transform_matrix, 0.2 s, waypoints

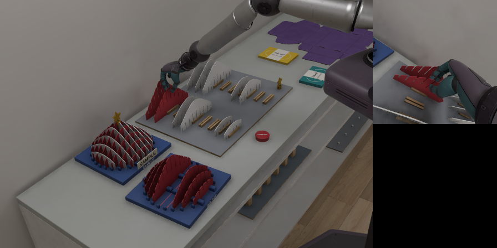R 715 375 111, 15 6 -99, 92 36 17, 9, tips 15 34 124, 24 58 125, 6 57 125, -10 40 66, -21 39 60. Base. Camera -657 1034 997, 73 -38 -57, -51 -86 -7
matrix: -0.369 0.917 0.152 0.715 0.929 0.363 0.064 0.375 0.004 0.165 -0.986 0.111; gripper: 0.009; thumb: 0.015 0.034 0.124; index: 0.024 0.058 0.125; middle: 0.006 0.057 0.125; ring: -0.010 0.040 0.066; little: -0.021 0.039 0.060
base: 0.000 0.000 0.000

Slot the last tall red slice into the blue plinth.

matrix: -0.369 0.917 0.152 0.716 0.929 0.363 0.064 0.375 0.004 0.165 -0.986 0.112; gripper: 0.001; thumb: 0.015 0.038 0.124; index: 0.023 0.053 0.125; middle: 0.006 0.053 0.125
